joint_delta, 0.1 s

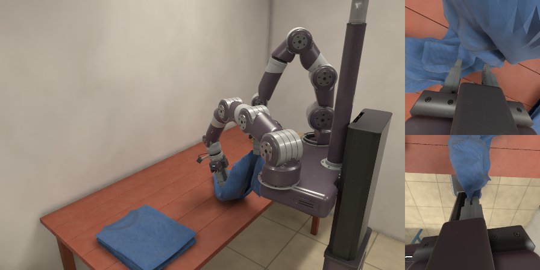R joints -25 4 21 133 0 22 16, 280 -86 1112, 0 0 -100, 16 -99 0, 3. L joints -29 74 7 62 16 50 -152, 442 -73 913, -28 -8 -96, -20 98 -3, 42. Torso joints 864. Base. Camera -280 1028 1690, 57 -73 -38, -80 -60 -2

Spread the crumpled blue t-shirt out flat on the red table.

R500500500500500500501497 L497502501499503500487499 B500500500
